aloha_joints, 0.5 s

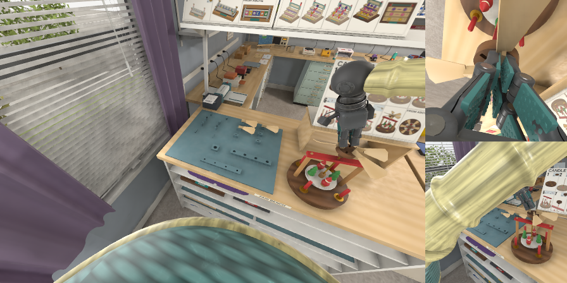R joints 137 41 49 119 -79 -93 -34, 635 -268 290, 7 -47 -88, 99 12 1, 4. Torso joints 671. Camera 125 30 660, 64 26 -72, 38 -93 0
[2.391, 0.713, 0.856, 2.082, -1.375, -1.622, -0.586, 0.04, 0.671]

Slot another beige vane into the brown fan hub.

[2.375, 0.704, 0.860, 2.083, -1.386, -1.634, -0.579, 0.00, 0.671]
